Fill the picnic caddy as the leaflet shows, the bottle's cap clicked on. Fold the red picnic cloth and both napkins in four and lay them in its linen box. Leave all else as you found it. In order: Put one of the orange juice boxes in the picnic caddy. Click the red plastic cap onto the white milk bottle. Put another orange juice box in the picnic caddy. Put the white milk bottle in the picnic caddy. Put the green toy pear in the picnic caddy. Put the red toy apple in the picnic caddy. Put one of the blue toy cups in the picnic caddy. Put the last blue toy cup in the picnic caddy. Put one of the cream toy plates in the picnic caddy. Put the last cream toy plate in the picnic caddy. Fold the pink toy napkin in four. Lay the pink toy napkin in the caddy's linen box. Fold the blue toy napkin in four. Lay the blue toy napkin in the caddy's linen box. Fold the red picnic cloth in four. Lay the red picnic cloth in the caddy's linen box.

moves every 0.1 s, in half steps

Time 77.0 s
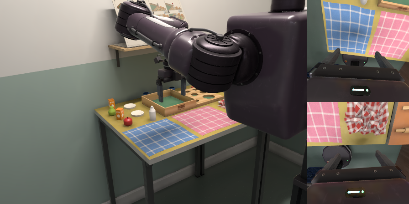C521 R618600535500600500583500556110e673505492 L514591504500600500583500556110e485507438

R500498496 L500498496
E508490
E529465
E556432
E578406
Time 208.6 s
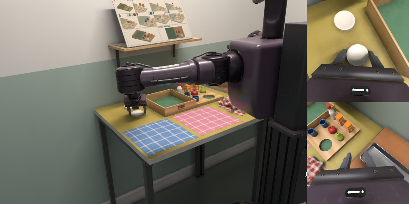C521 R605606644437576513519500598041e692545571 L471631566501585553600500499069e477555456

hold
hold
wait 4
L501488498
L501476498
L501458498
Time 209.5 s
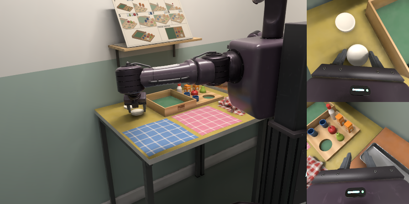C521 R605606644437576513519500598041e692545571 L470629565501585553600500499069e477554455

L507442500
L532434501
L556440504
L574464517
L585488529
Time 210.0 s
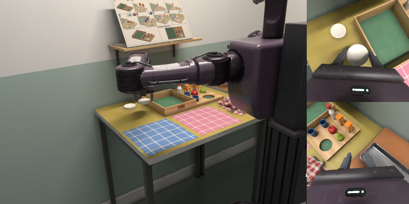C521 R605606643437576513519500598041e692545571 L483615568500585553600500499069e477553456

L589498534
L588500536
L587498533
L588498531e500492572
L587498533e504490577
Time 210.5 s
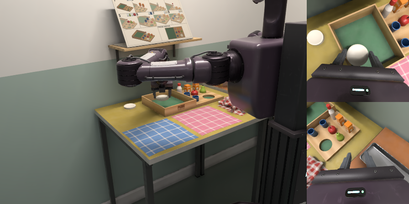C521 R605606644437576513519500598041e692544572 L508615578500585553600500499069e475552472

Re493498503 L586498535e509490580
L585500532
L585498532
L587496533
L587498533
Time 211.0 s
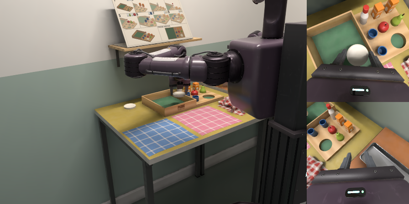C521 R605606644437576513519500598041e692544571 L531615588501585553600500499069e480550495

L587498533e540490588
L587498533e547486585
L585498532
L583498532
L583500532
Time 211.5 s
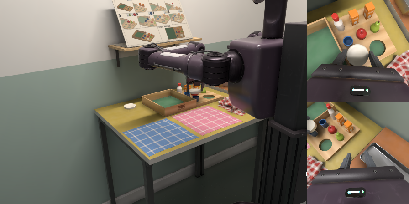C521 R605606644437576513519500598041e692544571 L555615598500585553600500499069e493548518

L582502530
L582504530e569496562
L578508529
L555524523
L529540514
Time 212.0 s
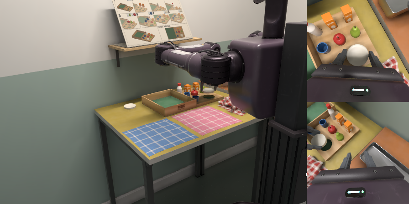C521 R605606644437576513519500598041e692544571 L575620606500585552600501499069e510549534

L508540506
L501528498
L498514496
hold
hold
hold
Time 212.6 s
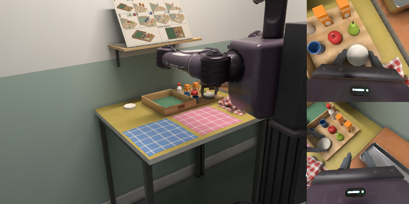C521 R605606644437576513519500598041e692544571 L575625607501585553600500499069e511553535

hold
hold
L497498498
L495498496
L498498496
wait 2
L500500497
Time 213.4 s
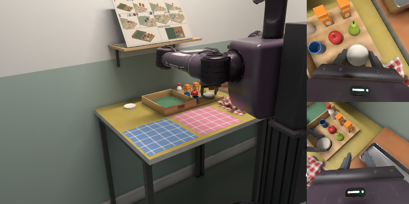C521 R605606644437576513519500598041e692544571 L575625607501585553600500499069e511553534

L501502498
L501504498
L500504497
L497504498
L497504498
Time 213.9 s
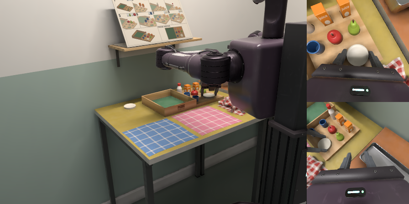C521 R605606644437576513519500598041e692544571 L575627607500585553600500499069e511554535

L500502497
L500502497
hold
hold
L500498497500500500510
L500498497500500500509
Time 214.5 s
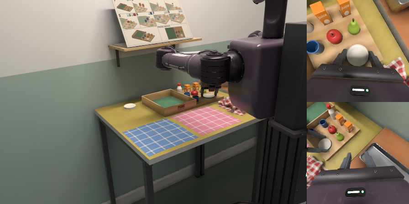C521 R605606644437576513519500598041e692544571 L575627607501585553600500499069e511554535

hold
hold
L501496498
L498484499
L497468498503500500508
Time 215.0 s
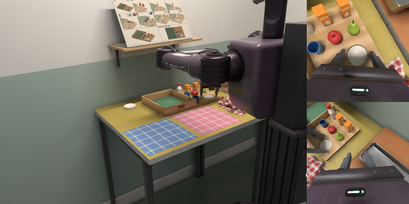C521 R605606644437576513519500598041e692544571 L575625607501585553600500499078e511554535

L490446493507502500500e487472493
L485432489510504500500
L489452492
L495484496503502500500
hold
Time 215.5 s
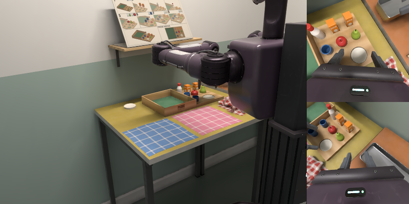C521 R605606644437576513519500598041e692544571 L573614606502582557600500496086e507548532

hold
hold
hold
L461498486502498501500
L420496477503498500500
L405496471e428504436
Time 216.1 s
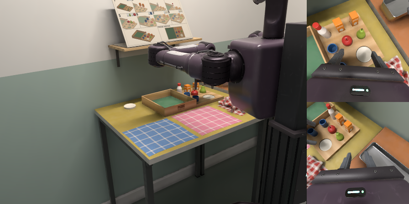C521 R605606644437576513519500598041e692544571 L565614604501581558600500497086e500549526

L407498472503498500500e437498433
L410496475
L410496475503498500500
L408496473503498500500
L408498473503498500500
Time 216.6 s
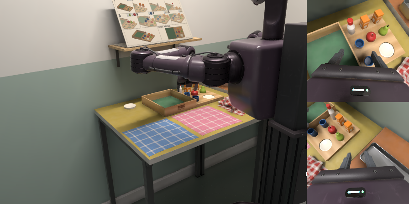C521 R605606644437576513519500598041e692544571 L539614597501580560600500499086e483550505

L408496473503498500500e464504423
L408496473503498500500e471502420
L405498474502496501500e479502426
L404502473500492500500
L404500475500490500500
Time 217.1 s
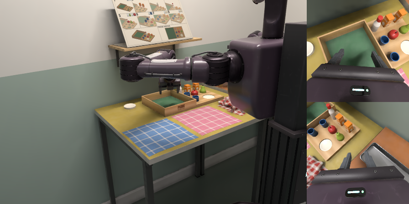C521 R605606644437576513519500598041e692544571 L513613589499579562600500503086e476551482

L403498474499492502500
L403498474497492500500
L403498474498492499500
L403500474500492500500
L403500474500492500500
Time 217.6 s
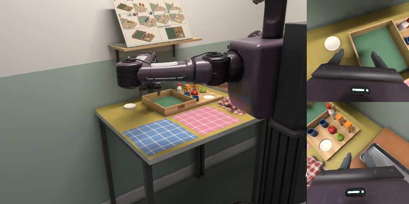C521 R605606644437576513519500598041e692544571 L488613583494579560600500509086e475553467

L404500473500492500500
L410500477499492502500
L429504496499494502500
L451510517
L461516526e497496535
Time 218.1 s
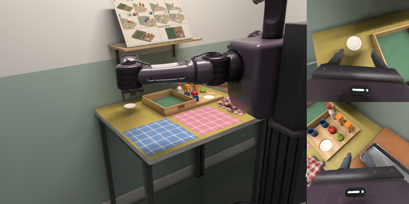C521 R605606643437576513519500598041e692544571 L463615580491580559599500516086e476554464

Re492506504 L466518527e498496538
L479528526e499502539
L493536527
L502524518
hold
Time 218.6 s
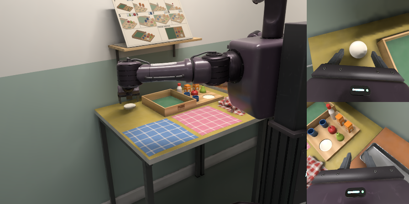C521 R605606644437577513519500598041e692545571 L458623587491580559599500516086e475554473

hold
hold
L501498498
hold
L503500500
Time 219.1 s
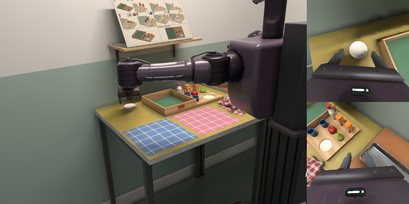C521 R605606644437576513519500598041e692545571 L458623588490580559599500516086e475554473

L504498501
hold
hold
hold
L501508506
L501518513
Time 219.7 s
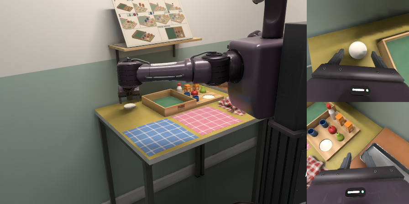C521 R605606643437576513519500598041e692545571 L458624588490580559599500516086e475554474

L500522517
L498522516
L499522514
L499518514501500498500
L501510508
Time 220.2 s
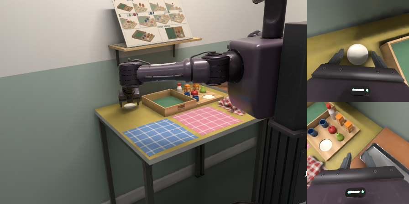C521 R605606644437576513519500598041e692545571 L458630593491580559599500516086e476556480

hold
hold
L502498497500500500490
hold
hold
hold
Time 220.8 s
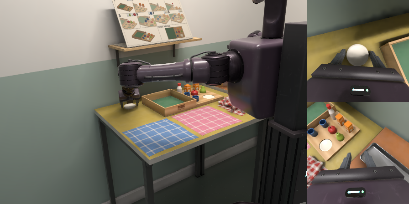C521 R605606644437576513519500598041e692545571 L458631594491580559599499516076e476556480

L503496500502500501489
hold
L501498498
hold
hold
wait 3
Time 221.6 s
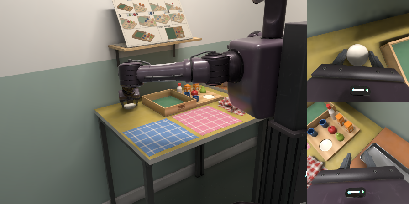C521 R605606644437576513519500598041e692545571 L458631594491579560599500516069e476556480

L501488498
L502476497
L509456487
L521442474
L542436462
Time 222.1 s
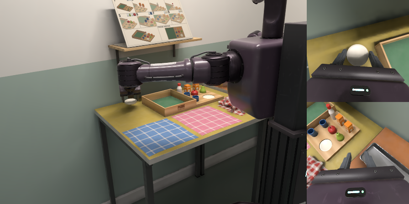C521 R605606644437576513519500598041e692545571 L461621590491579560599500516069e475555475

L565440458
L584464479497504500500
L594488503498506499500e500492520
L600498515500506500500e502490531
L601500514500506500500
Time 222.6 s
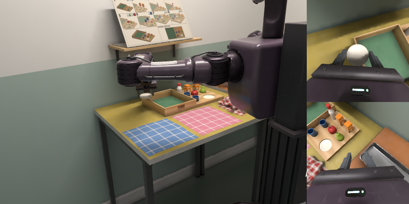C521 R605607644437577513519500598041e692545572 L485615588493580560599500512069e475552472

L599498512500506500500
L598496511501506498500
L598498511501506498500
L598500511500506500500
L599500512500506500500
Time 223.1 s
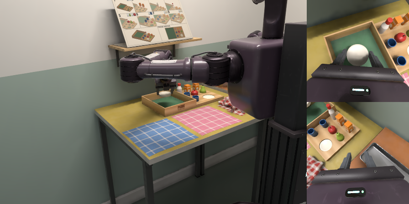C521 R605606644437576513519500598041e692545571 L512615592496580560600499507069e476552484

L598496514500506500500e517492569
L598496511500506500500e521488574
L598498511500506500500
L596500510500506500500
L598498511501506498500
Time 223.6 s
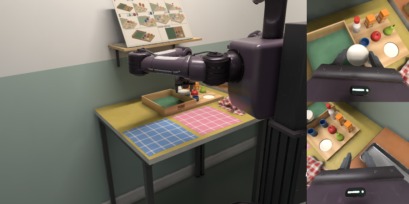C521 R605606644437576513519500598041e692545571 L537614596499580560600500502069e483550503

L598498511500506500500e544494579
L596498515500504500500e552492579
L589500520e556498572
L584506524e561500569
L582506527502502501500
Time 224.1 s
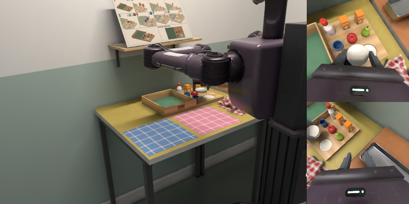C521 R605606644437576513519500598041e692545571 L565615602501580561600499499069e497549523

L575508527
L554524521
L529540514501500498500
L511540505
L501530498
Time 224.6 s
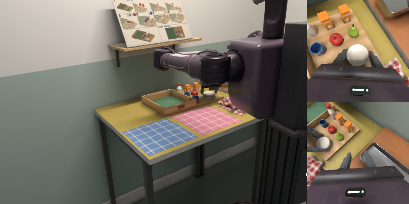C521 R605606644437576513519500598041e692545571 L575624607502579561600500498069e508554533

L498514496
hold
hold
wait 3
L498496496
hold
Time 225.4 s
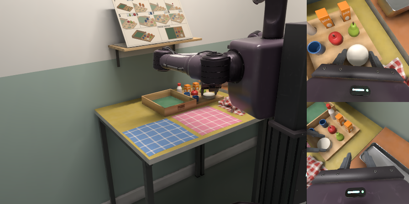C521 R605606644437576513519500598041e692545571 L575625607502579561600499498069e507555532

hold
hold
L498500499
L498502499
L497504498
L498504496
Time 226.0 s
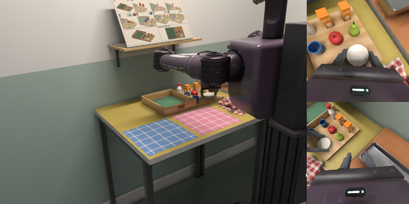C521 R605606644437576513519500598041e692545571 L575626607502579561600499498069e507555532

L500504497
L500504497
hold
L500502497
Le503494502
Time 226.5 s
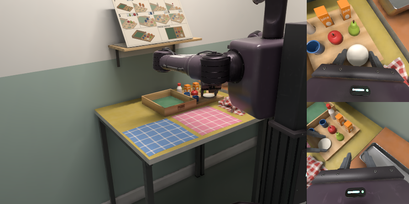C521 R605606644437576513519500598041e692545571 L575627607502579561600499498069e507556532

hold
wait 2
L500500497500500500510
L500500497500500500509
hold
hold
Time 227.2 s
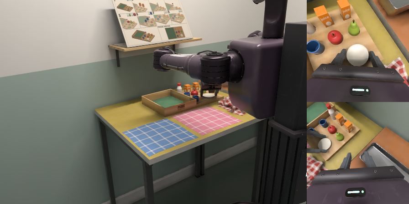C521 R605606644437576513519500598041e692545571 L575627607502579561600499498079e508555532

L497496498
L498484499
L497466498500500500492
L491444491500502500500
L480434483497504500496
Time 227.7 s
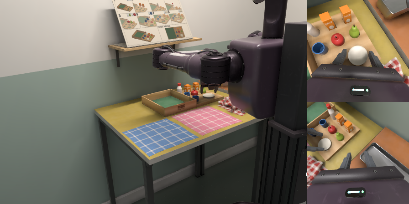C521 R605606644437576513519500598041e692545571 L574620606502579561600500497070e506552532

L457448467497506500500
L436472449500508500497e435484443
L424484441500508500500
L423486440498508499496
L427486440497508500500
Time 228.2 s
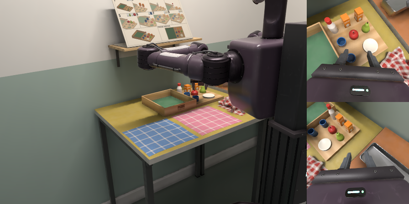C521 R605606644437576513519500598041e692545571 L557611593506580560600499490059e489548514

L427486440499508502496
L427486440499508502500
L427486440498506499496
L426484442498506499500
L424486441497508500497
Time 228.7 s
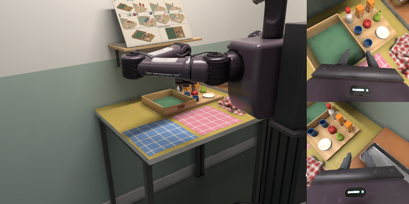C521 R605606644437576513519500598041e692545571 L539608579510581558599500484051e477550485

L426484442499508502500
L427484440500508500496
L427486440498508499500
L427486440497508500496
L426486442499508502500
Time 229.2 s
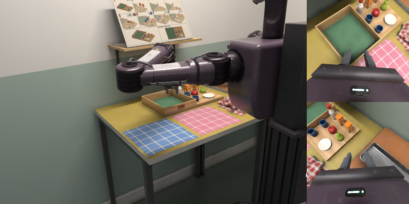C521 R605606643437576513519500598041e692545571 L516604560515581556597500475040e477553453

L433486447499506502500
L460490466498504499500
L488496489
hold
hold
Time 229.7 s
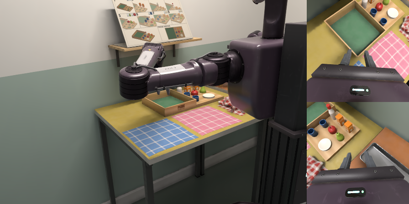C521 R605606644437576513519500598041e692545572 L507602553517582555596499472040e481553442

hold
hold
L502498497
L504498498
hold
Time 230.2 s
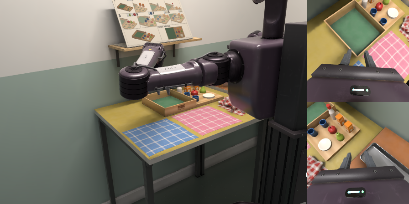C521 R605606644437576513519500598041e692545572 L507602553517582555596499472040e481553442

hold
hold
R501494498 L501496498
R501484498e493484503 L501484498e497490508
R501468498e493470503 L501468498e497476508
R502454497e493462503 L501454498e497466508
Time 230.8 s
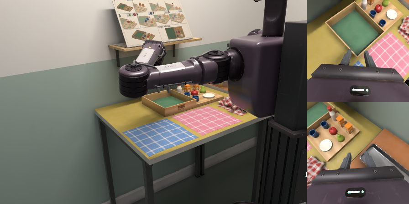C521 R605603644437576513519500598041e692541571 L507598553517582555596499472040e481551443

R502454497e493462503 L502454497e497462508
R501456498e492462504 L501458498e497460508
R501458498e492460504 L501458498e498458506
R501458498e493456503 L501456498e498454506
R502456497e493456503 L501456498e498454506
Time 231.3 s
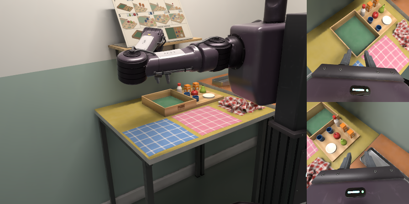C521 R605590644437577513519500598041e692530571 L507586553517582555596499472040e481540443

R502454497e493458503 L501456498e498454506
R501458498e493458503 L501458498e499454504
R501470498e492464504 L502470497e498458503
R500484497e492478504 L502484497e496476502
Le498492503
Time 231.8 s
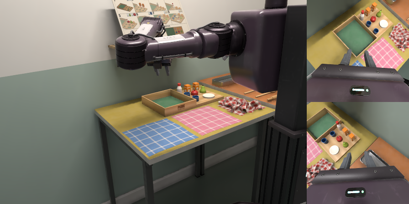C521 R605581644437576513519500598041e692519572 L507577553517582555596499472040e481529443

hold
hold
hold
hold
L501498498 B496502507
